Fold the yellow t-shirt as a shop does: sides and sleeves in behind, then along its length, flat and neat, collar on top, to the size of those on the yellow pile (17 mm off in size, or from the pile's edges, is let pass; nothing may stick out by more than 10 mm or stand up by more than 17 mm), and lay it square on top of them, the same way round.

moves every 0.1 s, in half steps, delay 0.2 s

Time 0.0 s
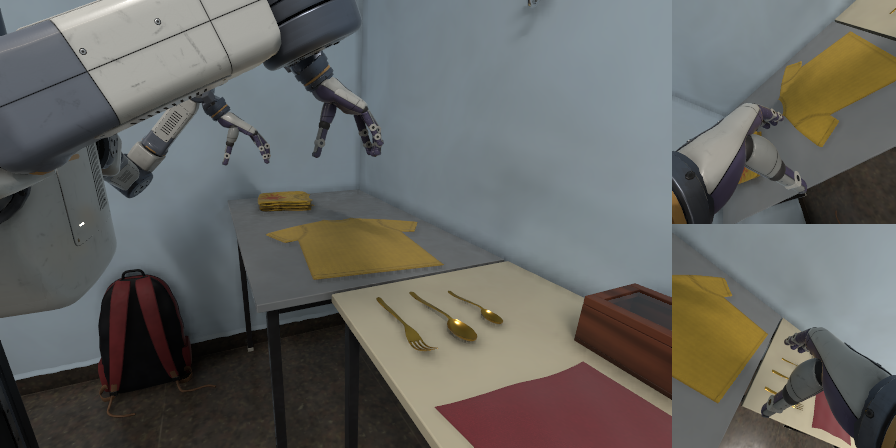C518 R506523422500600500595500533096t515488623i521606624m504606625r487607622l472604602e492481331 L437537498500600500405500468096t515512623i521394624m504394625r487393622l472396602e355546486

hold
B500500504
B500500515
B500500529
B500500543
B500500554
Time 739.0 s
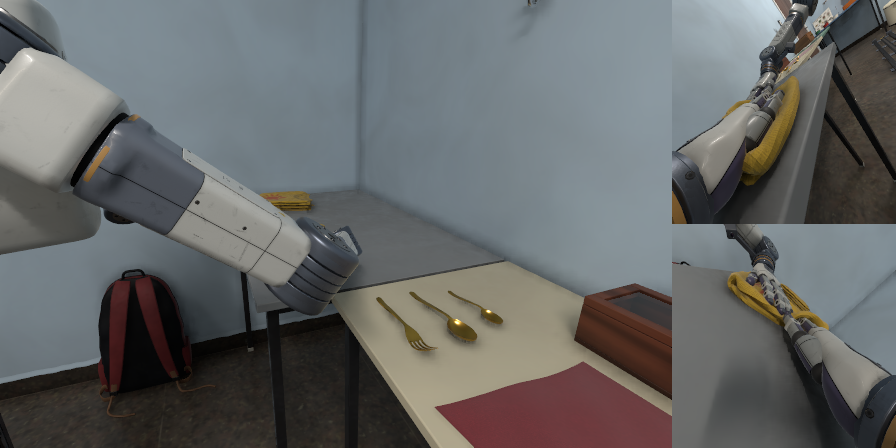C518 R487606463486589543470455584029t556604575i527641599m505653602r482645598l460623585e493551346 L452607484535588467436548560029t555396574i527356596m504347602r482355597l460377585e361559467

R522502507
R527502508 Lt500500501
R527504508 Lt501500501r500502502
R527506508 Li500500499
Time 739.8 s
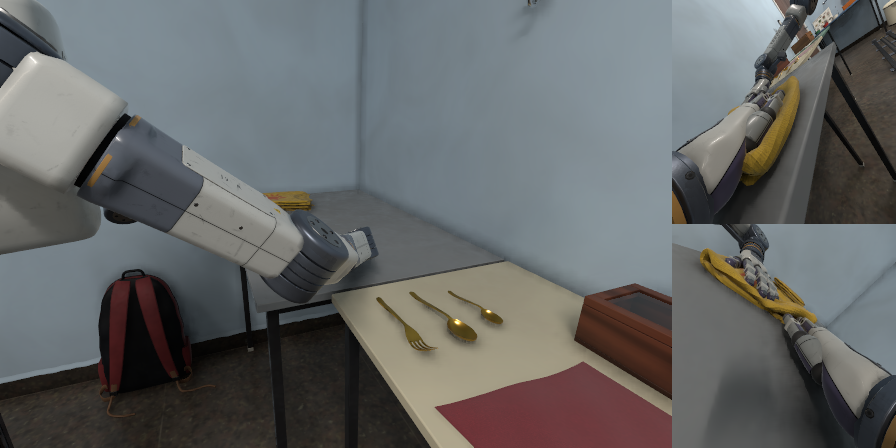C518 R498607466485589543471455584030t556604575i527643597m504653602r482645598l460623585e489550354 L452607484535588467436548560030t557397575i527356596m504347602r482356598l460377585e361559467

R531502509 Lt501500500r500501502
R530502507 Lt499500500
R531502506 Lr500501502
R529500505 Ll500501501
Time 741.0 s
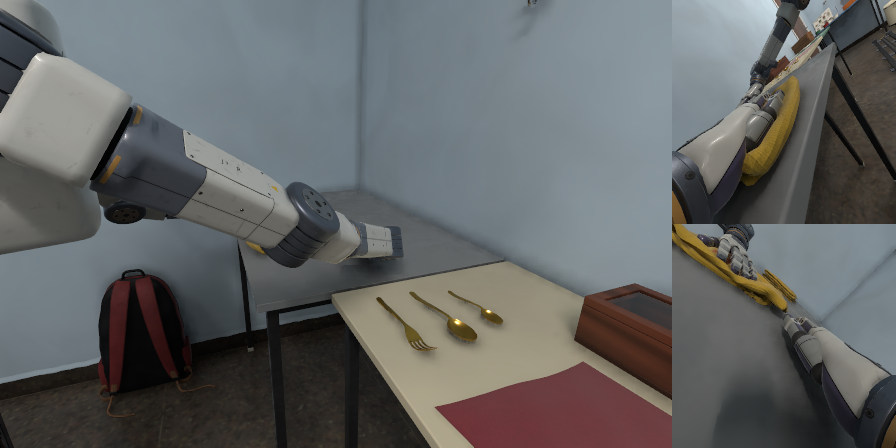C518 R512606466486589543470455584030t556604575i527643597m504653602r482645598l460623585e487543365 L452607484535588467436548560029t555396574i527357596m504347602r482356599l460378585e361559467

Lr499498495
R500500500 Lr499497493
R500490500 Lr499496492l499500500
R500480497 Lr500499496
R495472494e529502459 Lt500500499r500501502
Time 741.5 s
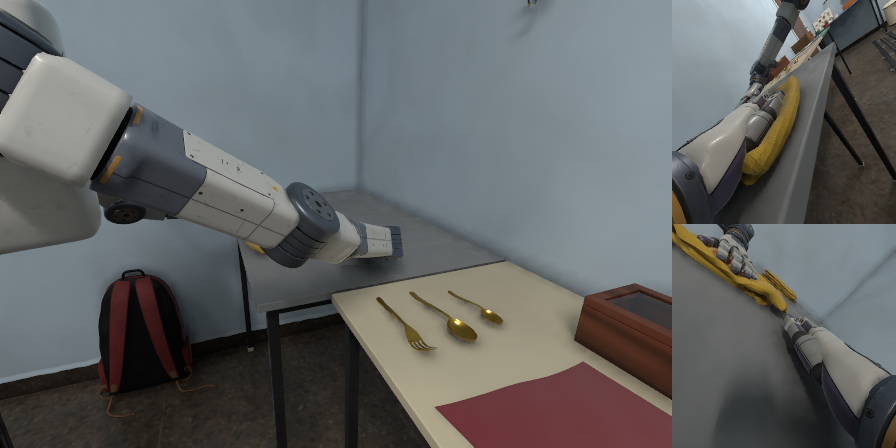C518 R512605466486589543471455584030t556604575i527643597m504653602r482645598l460623585e488544364 L452607484535588467436548560029t555396574i527357596m504347602r482353592l460377585e361559467

R487468490 Lr501503506l500500501
R480468490 Ll501500501
R474472488 Lt499500500
R468476486 Lt497499501r500502503l501500500
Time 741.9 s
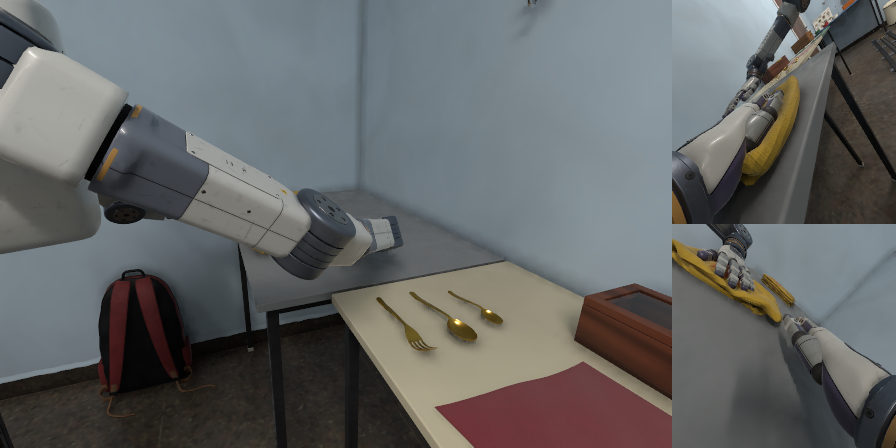C518 R510599465486589542470455584030t556604575i527643597m504653602r482645598l460623585e493544357 L452607484535588467436548560029t555396574i527357596m504347602r482353594l459377585e361559467

R462482484 Lt495498501r500502503l500499499
R459488484 Lr500502503
R458492486 Lt499500500l500499498
R459498484e512496474
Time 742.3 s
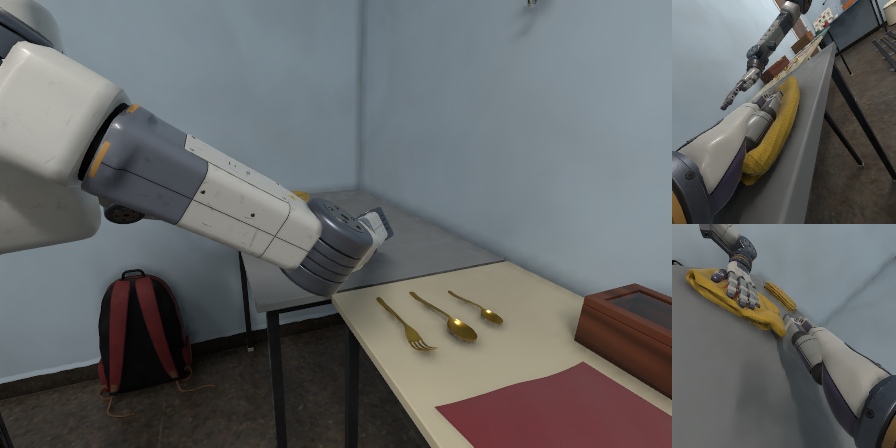C518 R501594461486589543471455584030t556604575i527643597m504653602r482645598l460623585e498545345 L452607484535588467436548560028t551395574i527357596m504347602r482355597l460376584e361559467

R462504487e510496477 Ll500499499
R470506490e505500484 Lr501502502l500499498
R476510492e501504488 Lt499500500
R485510494 Ll500500498
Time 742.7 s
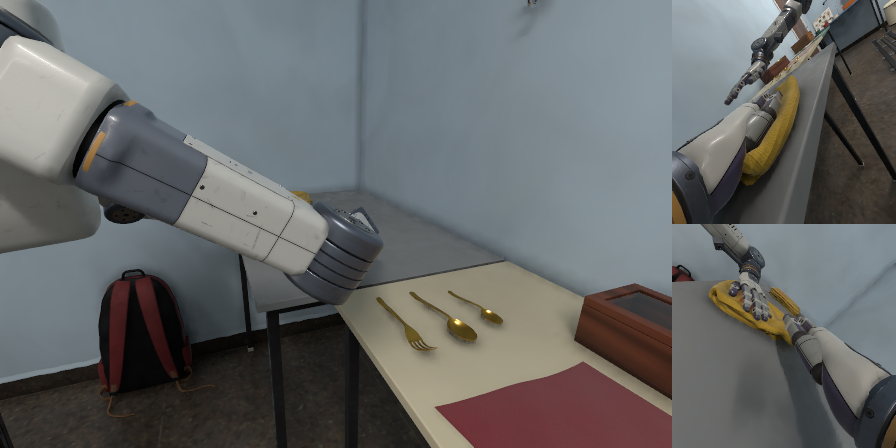C518 R493595458486589543471455584030t556604575i527643597m504653602r482645598l460623585e500544340 L452607484535588467436548560028t551395574i527357596m504347602r482355598l460376584e361559467

R488510496 Ll500501501
R494514501 Lt501500500
R498522503
R498524503
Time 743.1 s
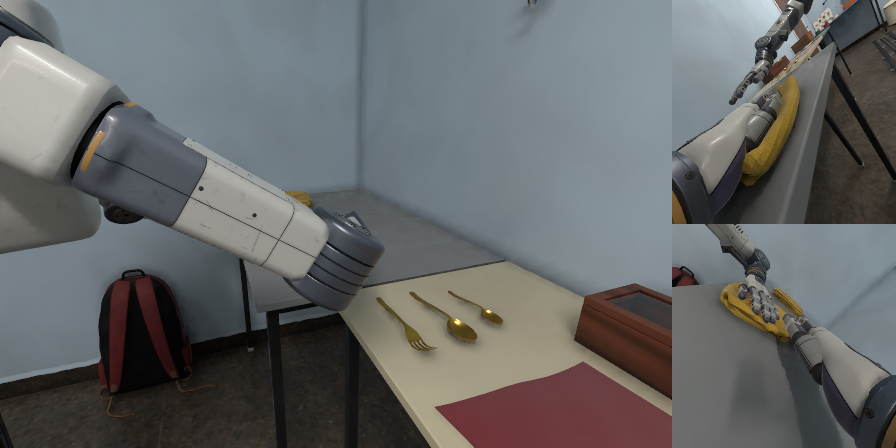C518 R491597457486589543470455584030t556604575i527643597m504653602r482645598l460623585e500545339 L452607484535588467436548560028t550395574i527357596m504347602r482355598l460376583e361559467

R500520503 Lt499500501r500501501
R500520503 L498504499l500501501
R499520502 Lt500500501
R500518503
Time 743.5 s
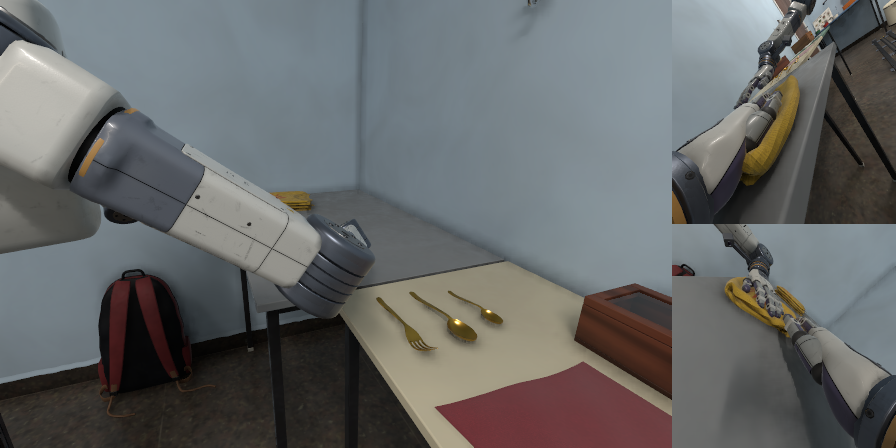C518 R490602458486589543470455584030t556604575i527643597m504653602r482645598l460623585e497549340 L452607484535588467436548560028t551395575i527357596m504347602r482355597l460377584e361559467

R500516503
R500512503 Ll500500501
R498510503 Lt500500499
R499508504 Lt501500499
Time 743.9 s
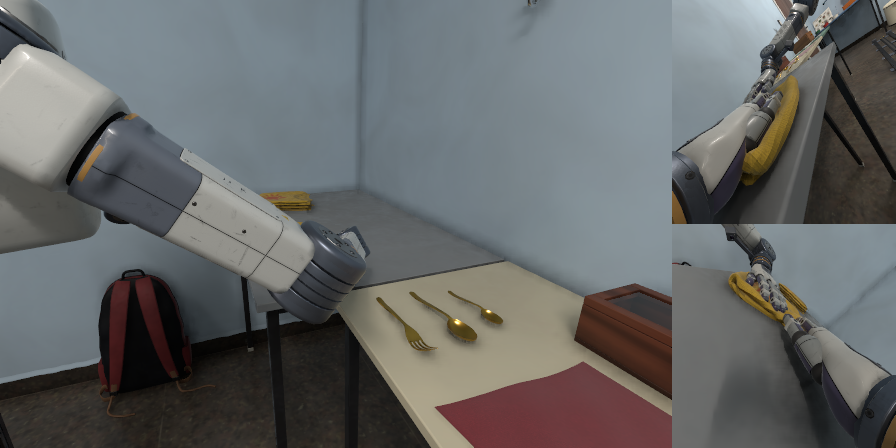C518 R490605458486589542470455584030t556604575i527643597m504653602r482645598l460623585e495550341 L452607484535588467436548560028t552395575i527357596m504347602r482355597l460377585e361559467

R500508503 Lt501501499l500501500
R500506500 Ll500499499
R500506500
Lt498499500r501501502l500499499
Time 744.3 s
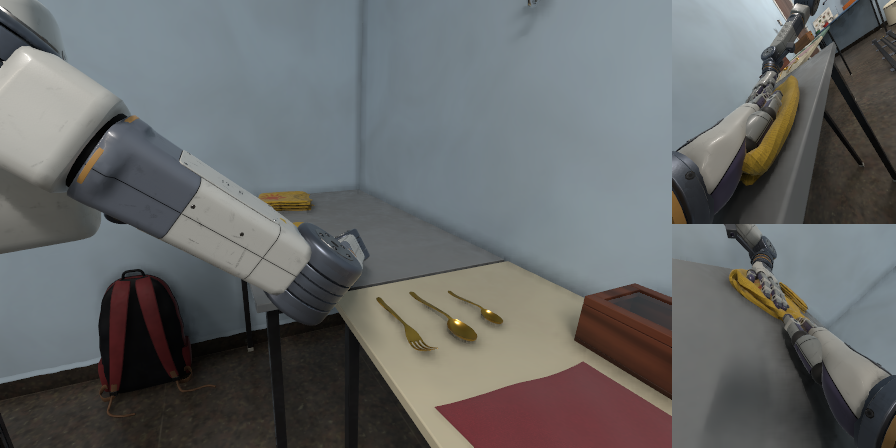C518 R490607459486589543471455584030t556604575i527643597m504654602r482645598l460623585e494552342 L452607484535588467436548560028t552395574i527357596m504347602r482355597l460378586e361559467

Lt497499501l500499498
Ll500500499
Lr501501500
Lt501500500r500500499
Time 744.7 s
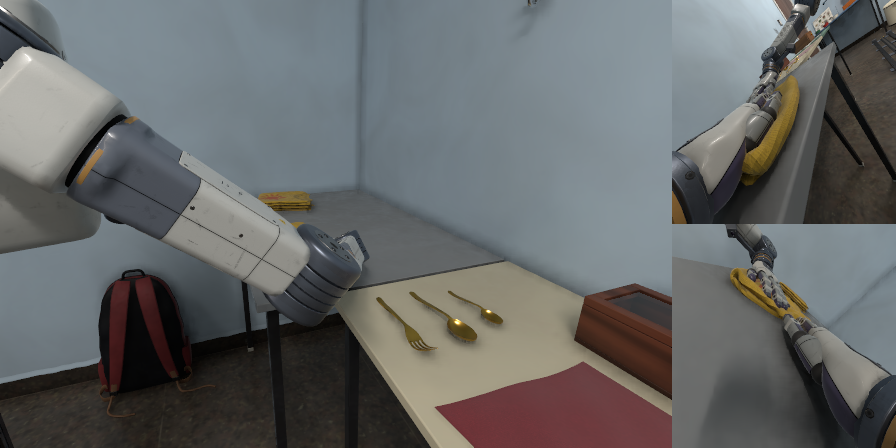C518 R490607459486589543471455584030t556604575i527643597m504654602r482645598l460623585e493552342 L452607484535588467436548560028t550395574i527357596m504347602r483355597l460377585e361559467

L500504500l500500498
R500502500 Lr500502501l500500498
R500504500m501499501 Ll500498496
Lr500502503l499497494
